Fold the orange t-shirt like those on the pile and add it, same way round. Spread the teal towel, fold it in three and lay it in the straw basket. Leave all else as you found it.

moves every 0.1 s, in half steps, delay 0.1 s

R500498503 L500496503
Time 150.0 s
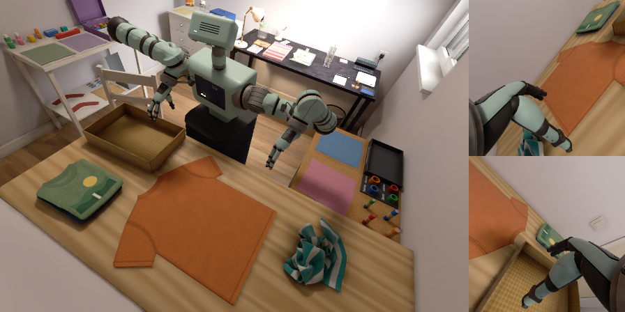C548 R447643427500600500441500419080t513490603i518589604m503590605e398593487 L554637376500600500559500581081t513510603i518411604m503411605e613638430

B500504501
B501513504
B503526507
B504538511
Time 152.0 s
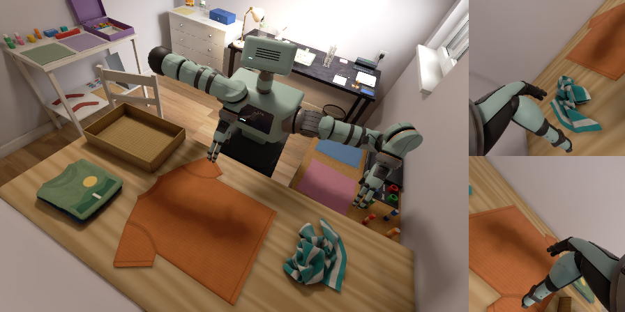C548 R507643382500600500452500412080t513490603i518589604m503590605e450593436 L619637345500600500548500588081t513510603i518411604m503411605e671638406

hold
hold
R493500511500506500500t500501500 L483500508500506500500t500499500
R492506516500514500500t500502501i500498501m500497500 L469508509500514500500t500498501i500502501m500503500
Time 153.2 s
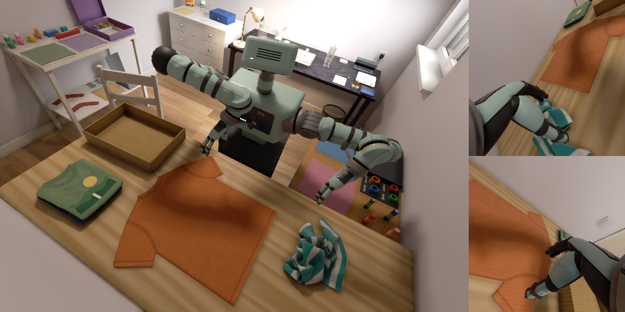C548 R501652393501600500417500445068t513501606i518580606m503584605e453592434 L594650350501600500583499555068t513499606i518420606m504416605e668637399

R491526527501530502500t500499500i500499500m500498500 L451530512498532501500t500502500i500500499m500501500
R491528527501532502500t500512501i500492501m500495500 L451530512498532501500t500487501i500509501m500506500
R491528525500532500500t500501500i500501500m500498500 L454530513500532500500t500498500i500502500m500504500
R493528523500532500500t500500499i500499499m500495500e503526478 L456530512500530500500t500494500i500504500m500503500
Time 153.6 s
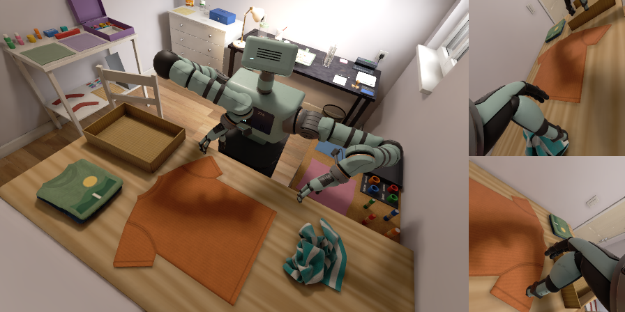C548 R499659398500600500406500467060t513506606i518576607m503580605e455595431 L583657352501600500594499533058t513494606i518425606m504421605e665634394

R493528523500532500500t500497499m500495500 L457532510500530503500t500483499i500511500m500507500
R493530523500532500500t500500499i500499499m500495500 L460534511500532503500t500502499i500501499m500505500
R494530522500532500500t500503500i500496500m500496500 L462532509500532500500t500503499i500500499
R496530521500532500500t500510500i500493500m500497500 L465532510500532500500t500499499i500502499m500505500
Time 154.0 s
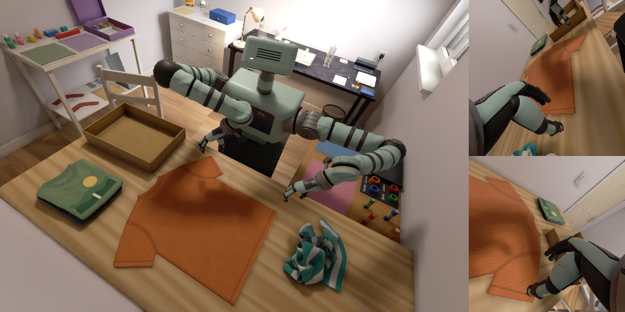C548 R498666403500600500400500491059t513504605i518576605m504575605e455601426 L574665354501600500600499509051t513491605i518428605m504426605e661627389

R496532521500532500500t500501500i500498500 L467534510500532500500t500502499i500501500m500502500
R496534521500530500500t500504500i500497500m500498500 L469534509500532500500m500502500
R496536521502530499500t501515498i500490499m500493499 L471534508498532501500t500502500m500501500
R496536518500532497500t500499500i500499500m500499500 L474536505498532501500t500499500i500501500m500502500
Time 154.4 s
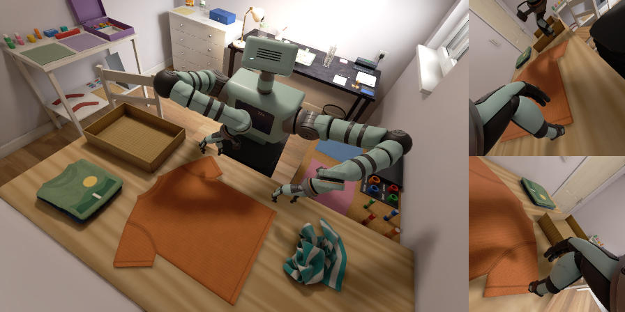C548 R498673406500600500401500512051t513508605i518572605m504572605e455607423 L568673355501600500599499487050t513492604i518430605m504429605e654615385

R498538517500532500500t500508499i500493500m500495500 L474540505498532501500t500494500i500503500
R498540517500530500500t499495500i500502500m500499500 L474540505498532501500t500498500i500502500m500502500e445490462
R499538516500528500500e494540492 L479536506500528500500t500495500i500503500m500502500e462514464
R500532513500526500500t500497500i500502500e498528494 L485530507501524502500t500493499i500505499m500504499e473522468
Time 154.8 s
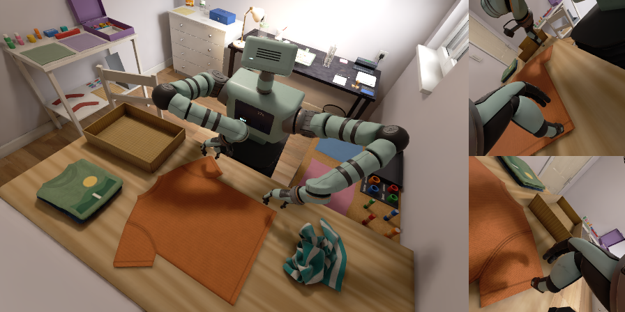C548 R497682410500600500407500536041t513514604i518566605m504568605e453618420 L562682356501600500593499464045t513489604i518432605m504431605e640605378

R501524512500518500500 L489522506500518503500t500501500i500501500m500501500e479520476
R500516510500512500500 L494514505498512501500i500499500e486512485
R499508506 L495506504t500504500e490508490
R500500503499502498500 L497498502500502500500
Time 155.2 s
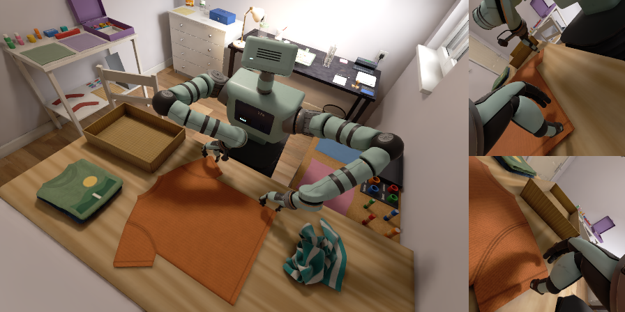C548 R497688411500600500412500548044t513511604i518568605m504568605e453624418 L560688356500600500588500453043t513488604i518433605m504433605e636609373

hold
hold
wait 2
R498496504 L501494504
hold
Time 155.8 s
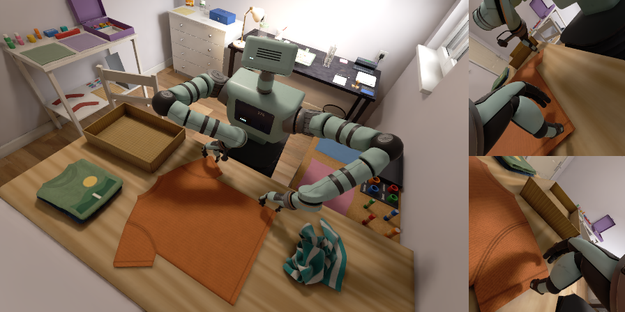C548 R497688411501600500412501548044t513511604i518568605m504568605e452624419 L560688356500600500588500452044t513489604i518433605m504432605e636609373

hold
R500496503
L500496503
hold
R500500503
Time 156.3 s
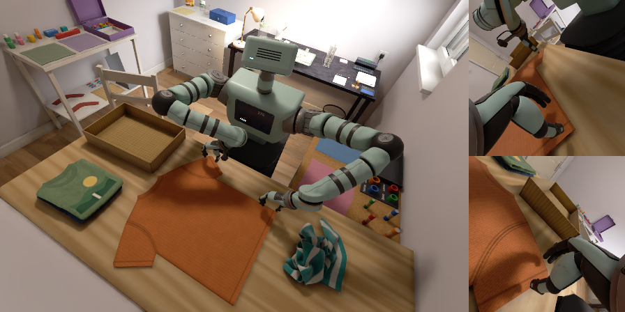C548 R497687412501600500412501548044t513511604i518568605m504568605e452624419 L560687356500600500588500452044t513489604i518433605m504432605e636609373

R500502503 L498500504
R500506503 L497506502
R500510503 L498510501
R500512503 L498512501
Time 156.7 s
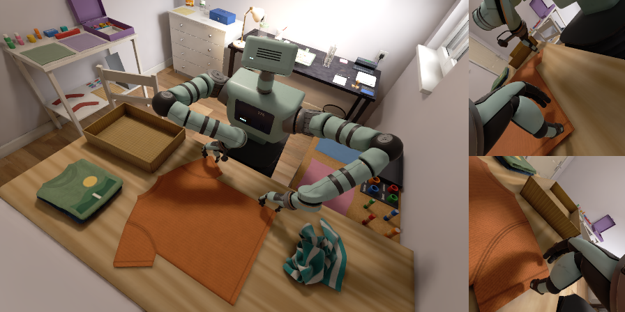C548 R497689412500600500412500548044t513511604i518568605m504568605e452625419 L560689356500600500588500452044t513489604i518433605m504432605e635610373

R500512503 L498512501
R500512503 L498510501
R500512503 L498508501
R500508503 L500508503
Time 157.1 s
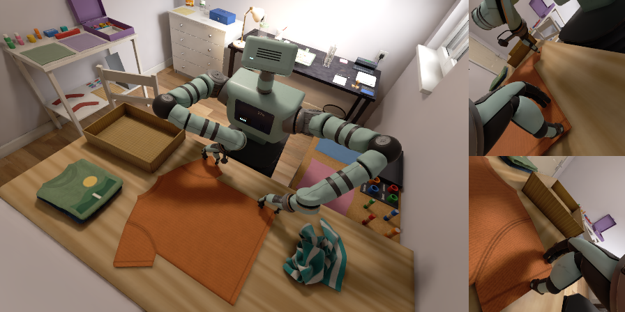C548 R497693411500600500412500548044t513511604i518568605m504568605e453628418 L559692356500600500588500452044t513489604i518433605m504432605e633611371

R500504503 L500504503
R500502503 L500500503
Rt500499500 L500500503
R498502501
Rm500500501 Lt500500501
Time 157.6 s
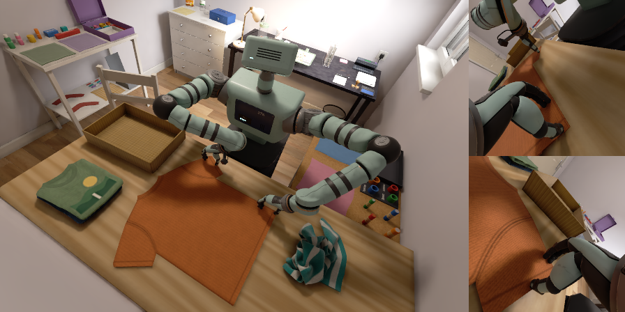C548 R497693412500600500412500548044t513511604i518568605m504568605e453628418 L559693356500600500588500452044t513489604i518433605m504433605e633611371

hold
Rt500502500i500498500 Lt500499500i500501500m500501500
Rt500507500i500495500m500498500 L497500502t500499500
Rt501516498i500490499m500495499
Rt502526494i500483497m500491498 L496500505t500488498i500507499m500503499
Rt503534488i499477494m500487497 L495500506t502474494i500516497m500508498
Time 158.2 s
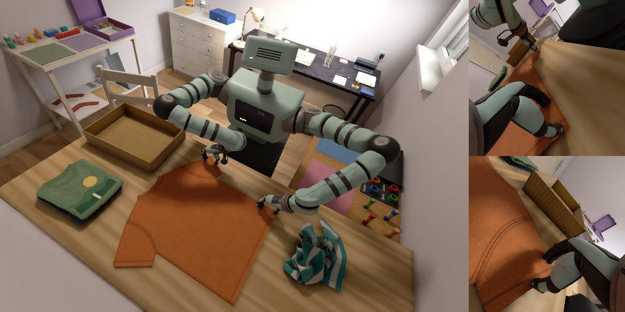C548 R497693412500600500412500548036t513516604i518564605m504566605e453628418 L559693356500600500588500452043t513489605i518433605m504433605e633611371

Rt502523492i499483496 L495500504t504460486i499525493m500513497
Rt500507498i500493498m500493499 L495498504t504464483i499524491m500515496
Rt500499502i500497500m500498501 L496496505t502480491i500515495m500512498
Rt500498502i500498500 L498496507t501491497i500510497m500506500
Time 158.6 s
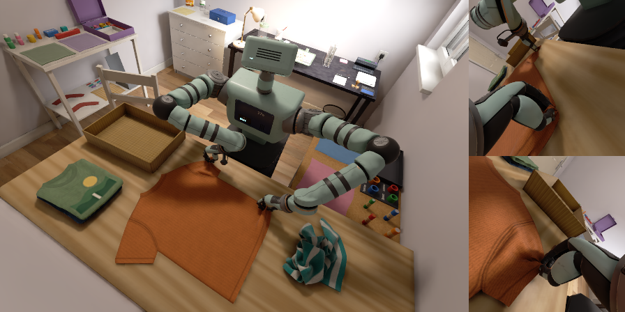C548 R497694411500600500412500548001t514538599i517550603m504554602e453628418 L558693356500600500588500452002t514462598i517450602m504445602e632611371

Rt499493503i500502501m500502502 L496496505t500497500i501507499m500501501
Rt499488504i501505502m500503502 Lt499500501i500505499m500501501
R500500503t499487503i501507502 L497498502t499503502i500504500m500500501
Rt499490503i501504502m500501502 L496498505t499503502i500503500
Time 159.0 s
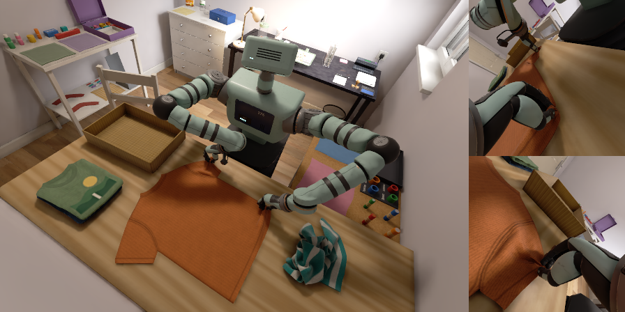C548 R497693411500600500412500548009t513531603i517551604m504554604e453628418 L558693357500600500588500452001t514463600i517450603m504449603e632611370

Rt499492502 Lt499506503i500500501m500499501
Ri500502501 L497498502t499509503i500497501m500497501
Rt500499501i500500501m500498501 Lm500499501
Rt501507498i500497499m500498499 Lt499506502i500498501m500499501
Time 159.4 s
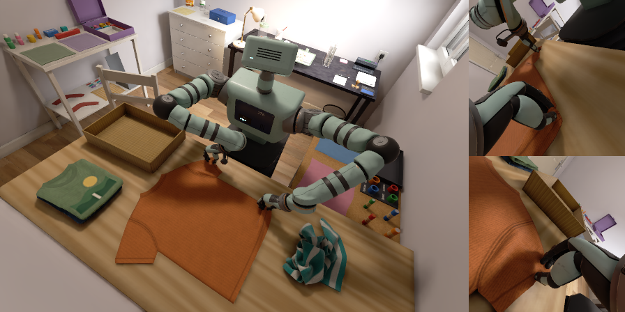C548 R497693412500600500412501548016t512525604i518553605m504554605e453628418 L557693357500600500588500452007t513468603i517450604m504448604e631610370

Rt502515495i499492497m500495498 L500498503t499505501i501498501m500500501
Rt502519493i499489496m500494497 Lt499504501m500500501
Rt501513496i500492498m500496499 Lt500504501m500500501
Rt501507498i500495499
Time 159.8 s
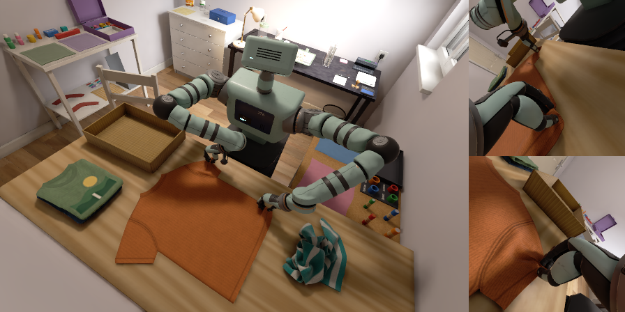C548 R497693411501600500412501548001t514535602i517548603m504550604e453628418 L557693357500600500588500452012t513473604i518448605m504448605e631610370

Rt502515494i500491497m500496499 L500500503t500498500i500502500m500501500
Rt502518492i499488495m500494498 Lt501487496i499508497m500504498
Rt501515493i499490496m500495498 Lt503478492i499514495m500507497
Rt501512495i500491497m500496499 Lt503478491i499514495m500507497
Rt501509497i500493498m500498499 Lt502485493i499509496
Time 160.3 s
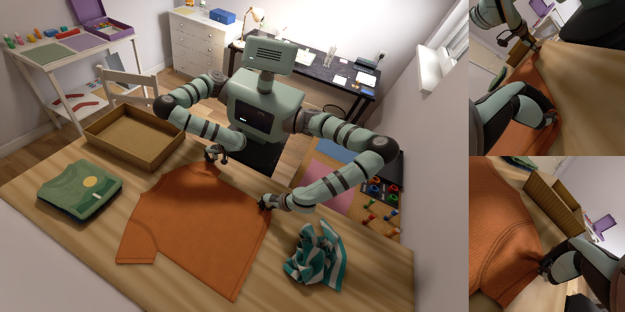C548 R497693411500600500412500548000t513535602i517547604m504548604e453628418 L557693357500600500588500452002t513466603i518453604m504451604e631610370

Rt502514494i500489496m500495498 L498498504t503477488i499515493m500507497
Rt501516493i499489495 Lt503476488i499516493m501508497
Rt503525486i499483491m500491496 Lt505469481i498522489m501511495
Rt505532478i499477487m501488494 Lt505467478i497523487m501512494
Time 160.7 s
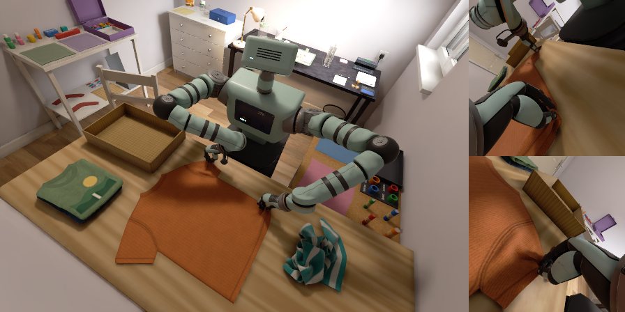C548 R497693411500600500412500548000t514535603i517547604m503548604e453628418 L557693357500600500588500452000t514466603i518453604m504453604e631610370

Rt505533478 Lt505466477i498524486m500512494
Ri499476487 Lm500512494
Li498525486
Rt505534477i499475486m499488494 Lt505465477m499512494
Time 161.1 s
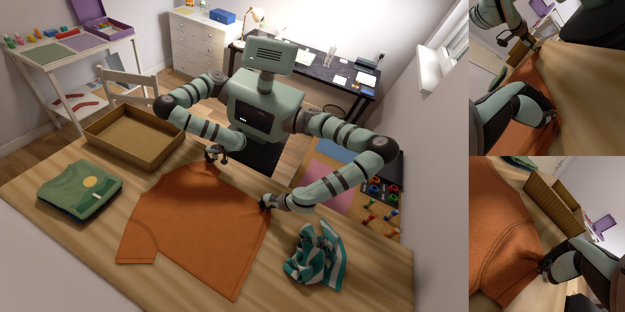C548 R497693411500600500412500548000t514536602i517547604m505547604e453628418 L557693357500600500588500452000t514466603i518453604m506454604e631610370

hold
Lt505465477m498513494
Rt506533477i498474485m503490495 Lt506464476i498526485m503512494
L498498501
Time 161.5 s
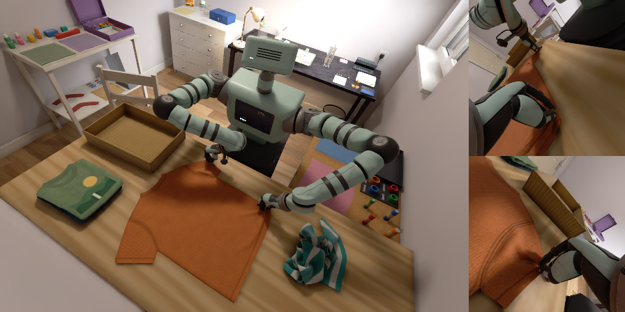C548 R497693412500600500412500548000t513537602i517547604m501544603e453628418 L557693357500600500588500452000t513466603i518453605m501455604e631610370

R498496501 L498496501
R498484501502498499500t506532478i498478487 L498490501499498498500i498527485
R496470498 L498480501499494498500
R495456494502496499500 L497472500500492500500m503512494
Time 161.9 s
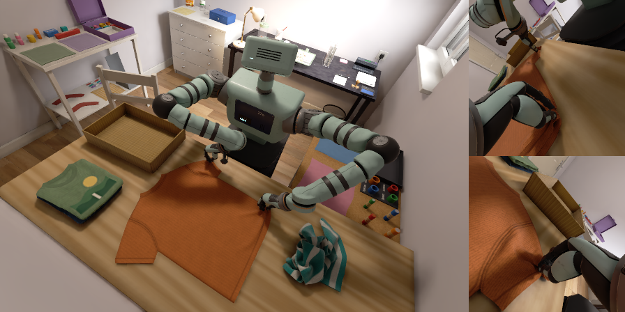C548 R497691411501600501412501547000t514539602i518543604m507545604e453627418 L557692357500600500589500453000t513466603i518453605m501456604e631610370

R493450491503496498500m497488494 L496470498500492500500t506463475
R491450489504496499500 L496472498498492501500
R488452481504496499500 L495474494498490501500m499513492
R486456475503496498500 L493476491500490500500
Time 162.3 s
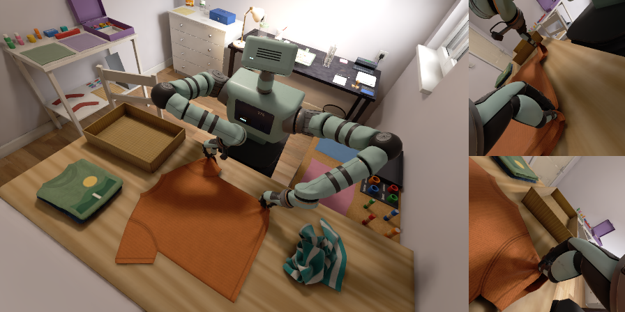C548 R495681408502600503410500545000t514539602i518543604m507545604e452617420 L556686356500600500591500460000t514466603i518454605m507455605e633608372

R482460471503496498500 L491478489500492500500
R479464466503496498500 L490480487500492500500
R477468464503496498500t505531478i498478486 L491482485500490500500i498527484
R477470464502496499500 L491484485500490500500
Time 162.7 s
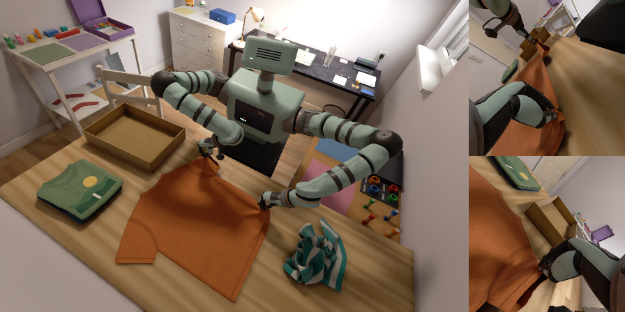C548 R492672401504600506409501542000t514539602i518543604m507545604e452608424 L554682352500600500594500466000t514466603i518454605m503456604e633607373

R476472463502496499500 L489484486500492500500
R477476460502496499500e507486502 L489486483500492500500e489504493
R475482458502496499500 L488488481498492501500t506462475e491508492
R474488457502496499500 L488492481498492501500
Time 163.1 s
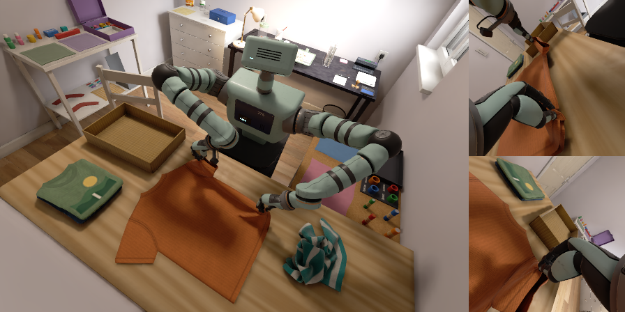C548 R486667391505599509408501539000t514540601i518543604m507546604e454603426 L552680348500600500596500472000t513466603i518454605m503456604e631606372

R475492458503496498500 L489492483499492498500
R475494458503496498500 L489494483499492498500m502513493
R474494457502496499500 L486496483500492500500
R474496457500496500500 L486496483498492501500e487508490
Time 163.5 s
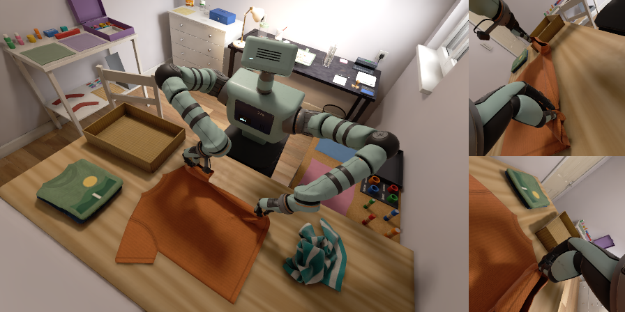C548 R480666380507599512407502537000t514540601i518543604m507546604e458601424 L549679343500600500598500479000t513466604i518453605m502456604e628606371

R474498457502496499500 L489496483498492501500e493512491
R475502458502496499500 L489498483500492500500
R477506460500496497500 L489500483500492500500
R479510466500496497500 L489502486500492500500
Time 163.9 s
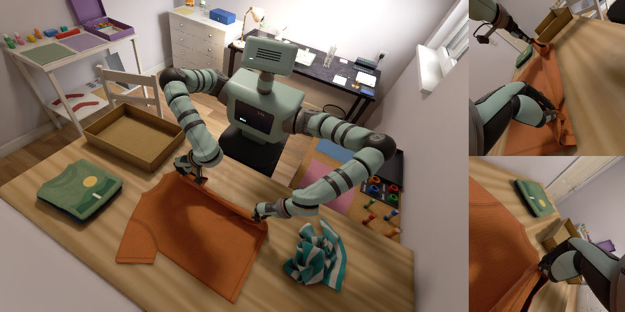C548 R475667370508599514406503534000t514540601i518543604m507546604e462604421 L546679338500600500599500485000t513466604i518453605m502456604e625607369

R482508474 L491502489498494501500
R488506481500498500500 L495500494498496501500
R493504491500498500500 L496498498
R496500498 L498498501
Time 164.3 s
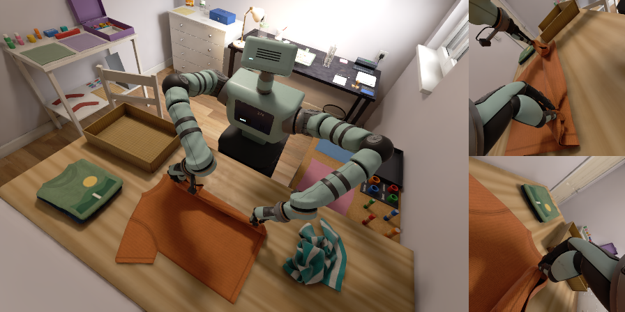C548 R472669365509598516405503532000t514540601i518544604m507546604e464606418 L545680336500600500599500488000t513466604i518453605m502456605e624608368

hold
hold
hold
hold
hold
hold
Ri498477486
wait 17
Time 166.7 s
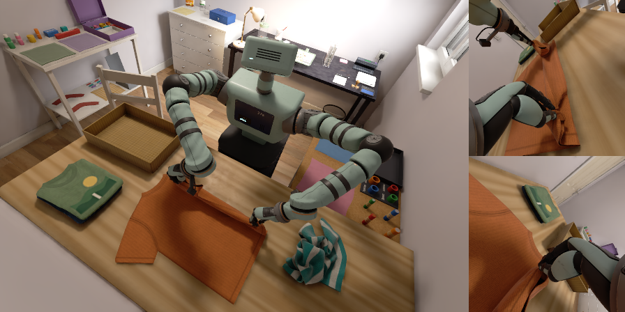C548 R472669365508598515405503532000t515541601i518544605m507546605e464606418 L545680336500600500599500488000t513466604i518453605m502456605e624608368

Ri497476485
Rt504529479
hold
Ri497476485
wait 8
R495502494 L497498500499498498500
R489508486502498499500 L495502494499496498500
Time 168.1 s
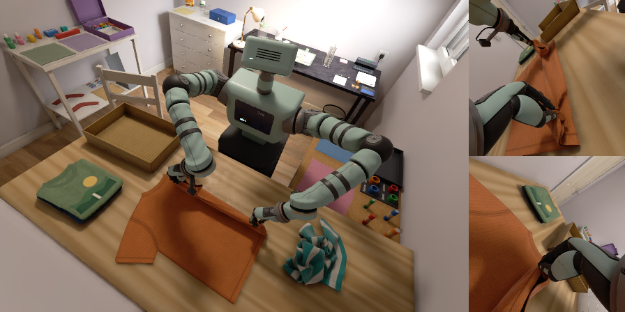C548 R471669364509598515405503532000t515542601i519545605m507546605e464607418 L545680335500600500599500489000t513466604i518453605m502456605e623608368

R484514477503496498500 L491506489500494500500e490514490
R481520469 L490508487500492500500e489516489
R481526469502496499500 L490508487500490500500
R482528471502496496500 L491510489500492500500
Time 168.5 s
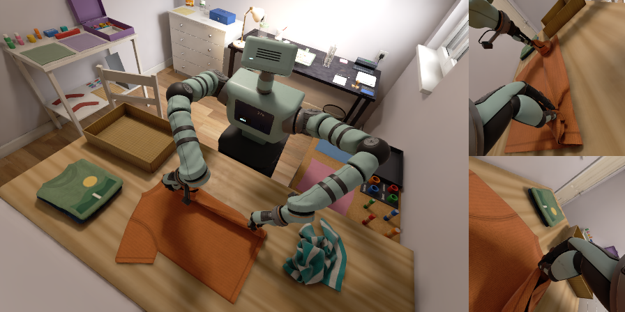C548 R468673358510598517405504531000t515542601i519545605m507546605e467611415 L543682332500600500600500494000t513466604i518454605m502456605e622610367

R483532475502496496500 L494512492500492500500
R484534477502496499500 L493514491498490501500
R487536480502496499500 L494516492498490501500
R490540487502494499500 L496516495500490500500
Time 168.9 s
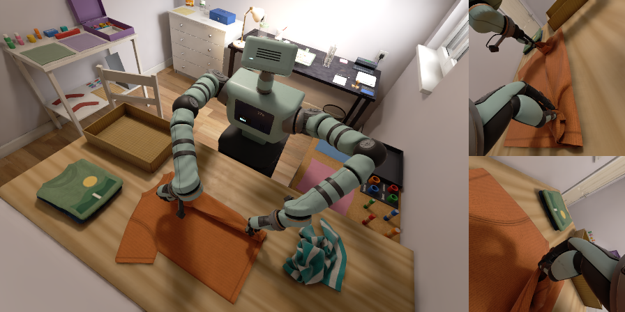C548 R464682351512597521404506528000t515542601i519545605m507546605e474624409 L541687329500600500600500501000t513466604i518454605m502456605e619611365

R494538492502496499500 L497516500500492500500
R495532496500496497500 L498514501499494498500
R497524500 L498508501499494498500
R498516504500498500500 L497504502
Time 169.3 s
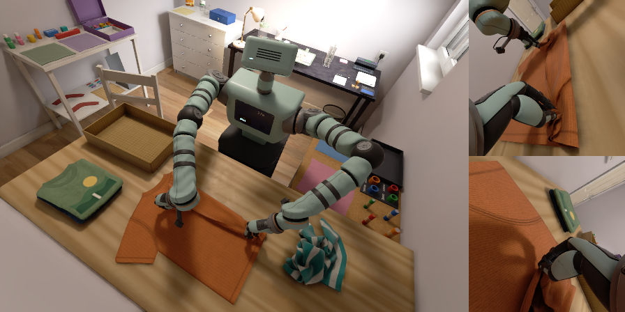C548 R463690349513597522403507525000t516542601i519545605m507546605e476630408 L541690329501600500600499506000t513466604i518454605m502456605e617612365

R499506506 L500502503498498501500
R499500506t503528480
L500496503500500500500
hold
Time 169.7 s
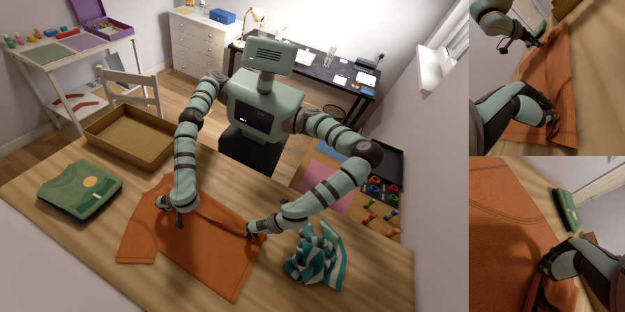C548 R463691349512597522403507524000t516543600i519545605m507545605e477632407 L541691329500600499600500508000t513466604i518454605m502456605e617612365

L500498503
hold
hold
R501496507
hold
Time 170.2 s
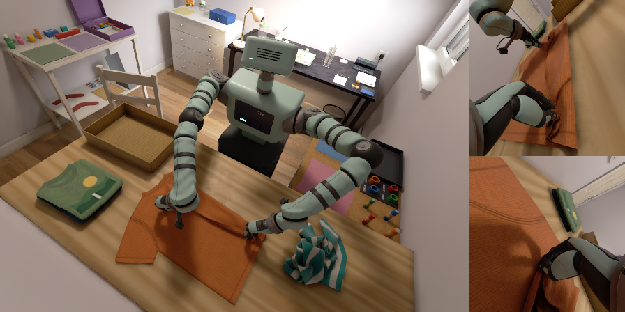C548 R463691349512597522403507524000t516543600i519546605m507545604e477632407 L541691328500600500600500508000t513466604i518454605m502456605e617612365

R499498508
Rm498488493
R499496506
hold
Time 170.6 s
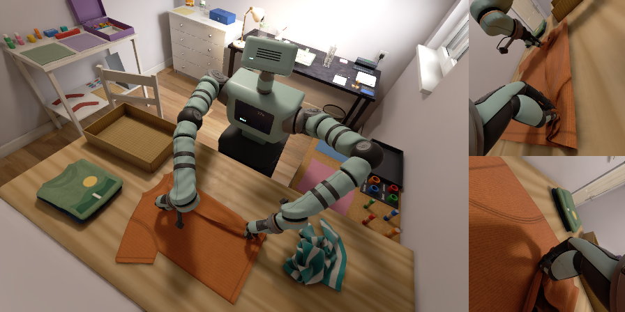C548 R463691349512597522403507524000t513545599i519545605m502542603e476632408 L541691328500600500600500508000t513466604i518454605m502456605e617612365

Ri497474484 L501498504
hold
Rt506524482
hold
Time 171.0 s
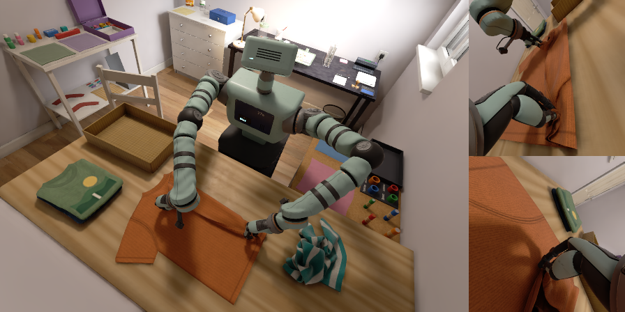C548 R463691349512597522403507524000t512547599i518543604m502541603e477632408 L541691329500600500600500508000t513466604i518454605m502456605e617612365

Ri497476486
Rt506520485i498480488
Rm502492496
hold
hold
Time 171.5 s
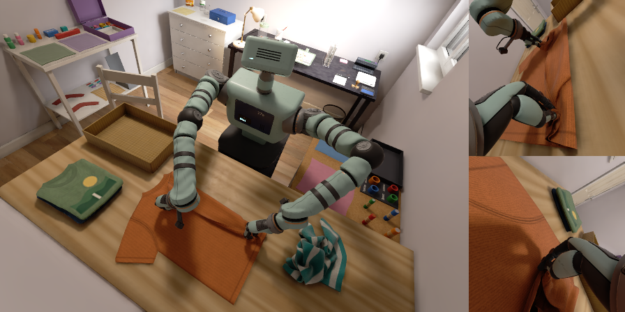C548 R463691349512597522403507524000t512551597i517538602m502540602e477632408 L541691329500600500600500508000t513466604i518454605m502456605e617612365

hold
hold
R501496507502500499500 L501492507502500499500
R500494510 L503486510
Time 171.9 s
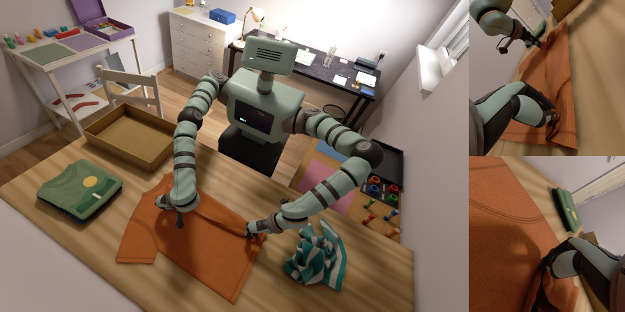C548 R463691349512597523403507524000t513551597i518538602m504541603e477632408 L541691329500600500600500508000t513466604i518454605m502456605e617612365

R500492513502500499500 L508480514503500498500
R499490516503500498500 L511476517505500496500
R499490516503500498500 L512480521506500498500
R499494516503500498500 L513488523506500498500
